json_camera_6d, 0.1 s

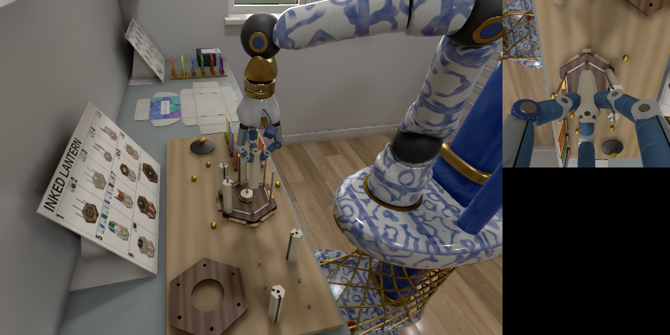R 11 -32 644, -3 76 64, -95 -21 21, 18, tips 0 -16 146, 16 9 146, -14 9 146. Base. Camera 639, 3 -77 -64
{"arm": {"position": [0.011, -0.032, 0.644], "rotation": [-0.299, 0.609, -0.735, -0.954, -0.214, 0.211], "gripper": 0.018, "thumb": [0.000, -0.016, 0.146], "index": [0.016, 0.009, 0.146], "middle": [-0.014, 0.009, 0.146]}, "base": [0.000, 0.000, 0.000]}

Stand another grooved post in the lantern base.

{"arm": {"position": [0.012, -0.032, 0.646], "rotation": [-0.299, 0.608, -0.735, -0.954, -0.214, 0.210], "gripper": 0.003, "thumb": [0.000, 0.003, 0.135], "index": [-0.009, -0.005, 0.129], "middle": [0.010, -0.006, 0.129]}, "base": [0.000, 0.000, 0.000]}
